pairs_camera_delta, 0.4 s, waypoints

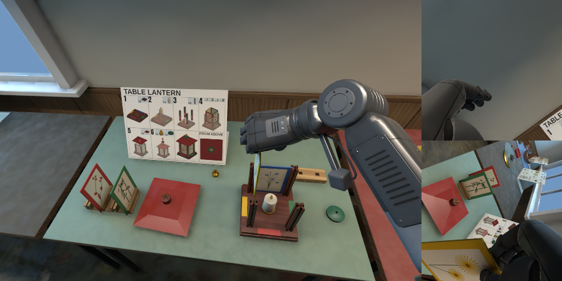R 116 16 513, 8 23 97, -100 5 7, 0, tips 17 43 123, 22 57 124, 5 55 122, -12 63 122, -28 65 109. L -436 -167 405, 16 20 97, -16 97 -18, 96, tips 15 12 123, 21 -106 124, 4 -106 125, -13 -107 122, -28 -104 102. Base. Camera 750, -6 -66 -75

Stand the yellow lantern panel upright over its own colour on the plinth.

R: position x=+0 y=+6 z=+7 rotation rx=-0.2 ry=+0.0 rz=-0.1 thumb thumb_x=+1 thumb_y=+12 thumb_z=-5 index index_x=+0 index_y=-7 index_z=-3 middle middle_x=+0 middle_y=-4 middle_z=-3 ring ring_x=+0 ring_y=+0 ring_z=+0 little little_x=+0 little_y=+0 little_z=+0 | L: position x=+0 y=+0 z=+0 rotation rx=+0.0 ry=+0.4 rz=-0.5 | base forward=+0 left=+0 turn_left=+0.0
